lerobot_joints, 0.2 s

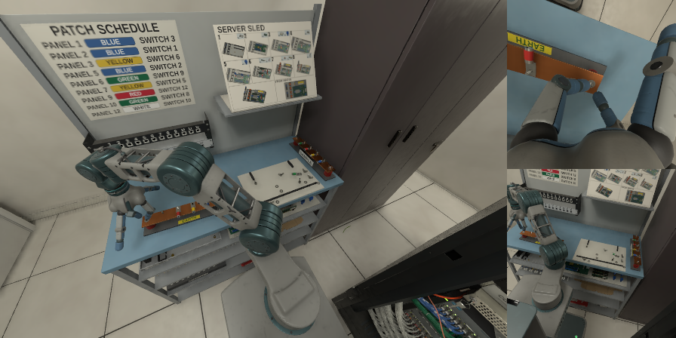R joints -10 -46 34 73 -1 72 -8, 482 413 92, 0 0 -100, 44 90 0, 14, tips 0 -17 157, 124 0 138, 0 16 158, -124 0 138. Torso joints 549. Base. Camera 16 134 674, 67 -25 -70, -35 -94 0
{"j1.pos": -10.1, "j2.pos": -45.6, "j3.pos": 34.4, "j4.pos": 73.3, "j5.pos": -0.7, "j6.pos": 72.1, "j7.pos": -7.7, "grip.pos": 9, "thumb_x.pos": 0.0, "thumb_y.pos": -16.7, "thumb_z.pos": 157.3, "index_x.pos": 124.1, "index_y.pos": 0.0, "index_z.pos": 138.1, "middle_x.pos": 0.0, "middle_y.pos": 16.4, "middle_z.pos": 157.6, "ring_x.pos": -124.1, "ring_y.pos": 0.0, "ring_z.pos": 137.8, "t1.pos": 548.6, "forward.pos": 0.0, "left.pos": 0.0, "turn_left.pos": 0.0}

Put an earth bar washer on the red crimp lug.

{"j1.pos": -9.7, "j2.pos": -45.5, "j3.pos": 32.0, "j4.pos": 73.5, "j5.pos": -0.9, "j6.pos": 74.3, "j7.pos": -8.1, "grip.pos": 9, "thumb_x.pos": 0.0, "thumb_y.pos": -16.8, "thumb_z.pos": 157.3, "index_x.pos": 123.7, "index_y.pos": 0.0, "index_z.pos": 138.3, "middle_x.pos": 0.0, "middle_y.pos": 16.6, "middle_z.pos": 157.6, "ring_x.pos": -124.2, "ring_y.pos": 0.0, "ring_z.pos": 137.7, "t1.pos": 548.6, "forward.pos": 0.0, "left.pos": 0.0, "turn_left.pos": 0.0}
